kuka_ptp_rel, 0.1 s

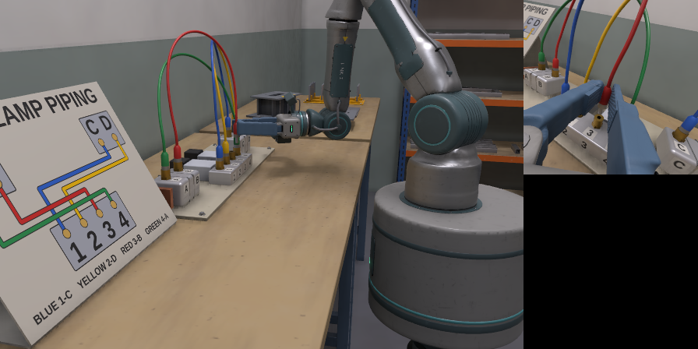R joints 28 32 144 121 88 4, 524 -26 122, 86 50 0, 50 -86 -1, 13. Torso joints 125. Base. Camera 21 1154 374, 33 -90 -28, -94 -35 0

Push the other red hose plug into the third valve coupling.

PTP_REL {A1 -0.39, A2 0.07, A3 -0.21, A4 0.39, A5 -0.10, A6 0.10}
GRIP(0.0)
